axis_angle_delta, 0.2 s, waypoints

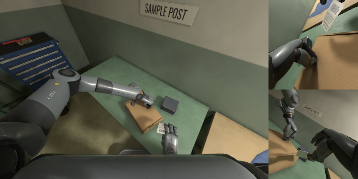R 261 -186 179, 70 -20 -68, 65 -21 73, 42, tips 17 16 123, 26 75 125, 6 75 125, -15 75 121. L 455 -106 101, 0 -4 -100, 14 99 -4, 0, tips 16 -43 123, 24 -52 125, 6 -51 124, -13 -51 121. Base. Head 0 52. Camera 124 0 750, 62 0 -79, 0 -100 0

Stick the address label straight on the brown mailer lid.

right position: -1.5 -4.5 1.5; rotation: 0.14 0.52 0.84 4.7; gripper: 3.9; thumb: 0.0 0.2 0.0; index: 0.0 0.0 0.0; middle: 0.0 0.0 0.0; ring: 0.0 0.0 0.0
left position: 0.0 0.0 -0.2; thumb: 0.2 -0.8 -0.3; index: 0.0 0.6 -0.2; middle: 0.0 0.2 -0.1; ring: 0.0 0.0 0.0
base: 0.0 0.0 0.0
